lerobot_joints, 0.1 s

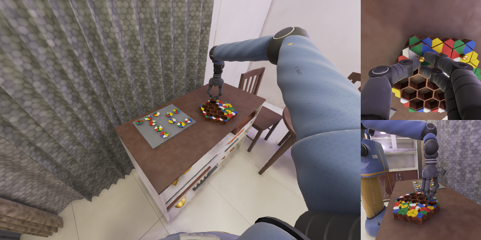R joints 105 28 -133 54 -70 29 -125, 992 -457 88, -1 -4 -100, -47 -88 4, 1, tips 0 -12 176, 15 14 178, -15 9 176. Torso joints 660. Base. Head -10 42. Camera 141 -21 662, 73 -13 -67, -17 -98 0
{"j1.pos": 105.4, "j2.pos": 28.3, "j3.pos": -132.6, "j4.pos": 54.3, "j5.pos": -69.7, "j6.pos": 29.1, "j7.pos": -125.5, "grip.pos": 1, "thumb_x.pos": 0.0, "thumb_y.pos": -12.5, "thumb_z.pos": 175.7, "index_x.pos": 15.2, "index_y.pos": 14.1, "index_z.pos": 178.1, "middle_x.pos": -15.2, "middle_y.pos": 9.0, "middle_z.pos": 176.2, "t1.pos": 660.0, "forward.pos": 0.0, "left.pos": 0.0, "turn_left.pos": 0.0, "pan.pos": -10.0, "tilt.pos": 42.1}

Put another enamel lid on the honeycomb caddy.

{"j1.pos": 105.0, "j2.pos": 28.1, "j3.pos": -132.7, "j4.pos": 53.9, "j5.pos": -69.6, "j6.pos": 29.3, "j7.pos": -125.6, "grip.pos": 0, "thumb_x.pos": 0.0, "thumb_y.pos": -8.6, "thumb_z.pos": 173.4, "index_x.pos": 15.2, "index_y.pos": 7.2, "index_z.pos": 175.6, "middle_x.pos": -15.2, "middle_y.pos": 9.1, "middle_z.pos": 176.2, "t1.pos": 659.9, "forward.pos": 0.0, "left.pos": 0.0, "turn_left.pos": 0.0, "pan.pos": -10.0, "tilt.pos": 42.1}
